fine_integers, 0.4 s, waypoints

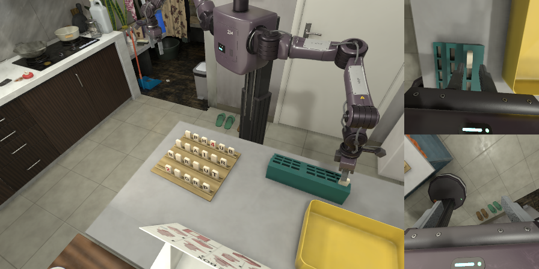R 353 -369 390, 0 0 -100, 0 -100 0, 110. L 93 717 157, -8 16 -98, 90 44 0, 28. Base. Camera 826 894 943, -36 -63 -69, -83 55 -6
35322,-36890,39021,31414,-12,-29,11000,9284,71736,15709,-15770,-25363,-1371,2780,0,0,0

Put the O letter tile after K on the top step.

35319,-36949,38996,31432,-19,-25,11000,17378,64024,15709,-20890,-22011,-1518,2780,-31,17,4
